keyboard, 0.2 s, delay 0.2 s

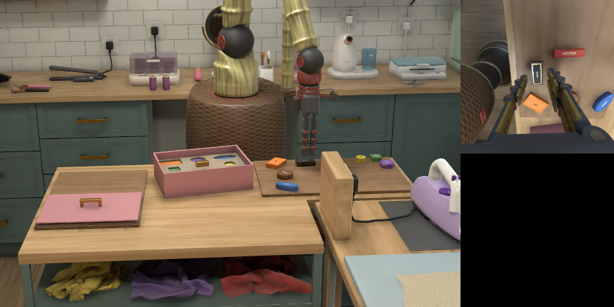R 235 756 2157, -1 100 0, 13 0 -99, 43. Camera 829, 0 34 94, 100 1 0

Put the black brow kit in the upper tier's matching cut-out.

-
